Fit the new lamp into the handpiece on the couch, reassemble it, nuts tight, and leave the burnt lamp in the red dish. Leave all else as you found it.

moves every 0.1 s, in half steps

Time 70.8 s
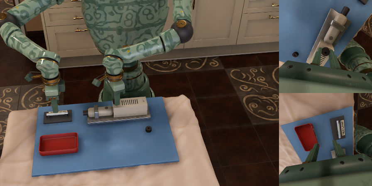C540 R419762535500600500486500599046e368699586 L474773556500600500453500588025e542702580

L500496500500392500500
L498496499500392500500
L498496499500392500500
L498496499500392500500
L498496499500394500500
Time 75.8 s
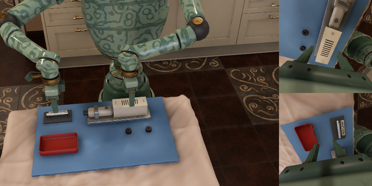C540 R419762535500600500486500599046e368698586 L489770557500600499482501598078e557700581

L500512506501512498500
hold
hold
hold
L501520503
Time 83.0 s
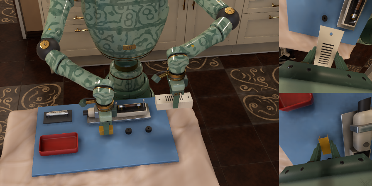C540 R468788528500600500486500599028e410717570 L534763544500600500488500599056e587695592

R501518503
hold
hold
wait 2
R502500501500500500515
hold
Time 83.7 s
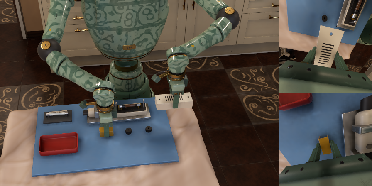C540 R468790528500600500486500599043e411718570 L534763544500600500488500599056e587695592

hold
hold
R497488501
R499470502
R500446500
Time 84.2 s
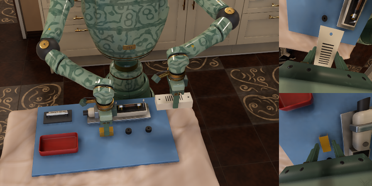C540 R468787529500600500486500599043e410717570 L534763544500600500488500599056e587695592

R502426501
R508422512
R522430532
R540452553500500500486
R558476575
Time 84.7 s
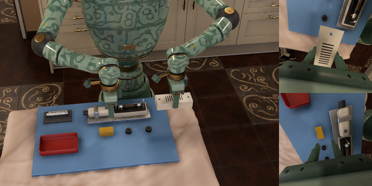C540 R473769535500600499486501599038e407709567 L534763544500600500488500599056e587695592

R566494586
R564498581
R555500571
R544504559
R531510543
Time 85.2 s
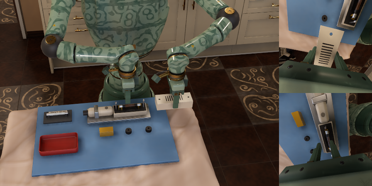C540 R489769556500600500486500599029e417710565 L534763544500600500488500599056e587695592

R516514525
R508514512
hold
hold
R499500502
hold
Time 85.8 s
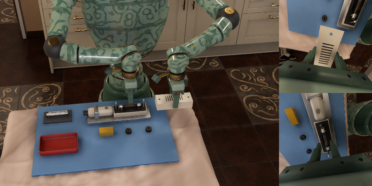C540 R491771559500600500486500599029e419712566 L534763544500600500488500599056e587695592

R499506502500500500496
R500518500
R499530502
R499536502
R499532502
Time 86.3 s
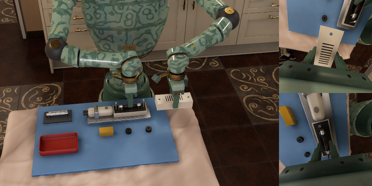C540 R491779559500600500486500599025e419716568 L534763544500600500488500599056e587695592

R500524500
R500514500
R499506502
hold
hold
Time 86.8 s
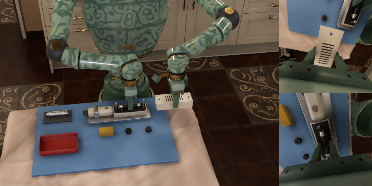C540 R491781559500600500486500599025e420718569 L534763544500600500488500599056e587695592

R498498499500500500484
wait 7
R501498503
hold
hold
hold
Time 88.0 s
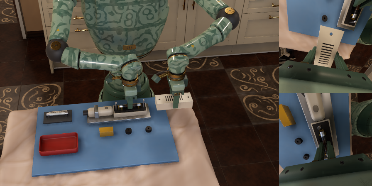C540 R491781558500600500486500599011e420718569 L534763544500600500488500599056e587695592

R499482502
R499462502
R498440499
R491432495
R469446480
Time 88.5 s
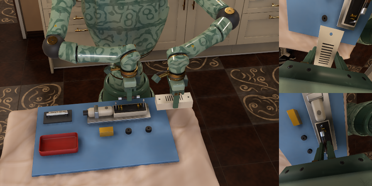C540 R489768558500600500485500599011e418711565 L534763544500600500488500599056e587695592

R444468462
R420486445
R403494432
R397500428500498500500e426500522
R398504430
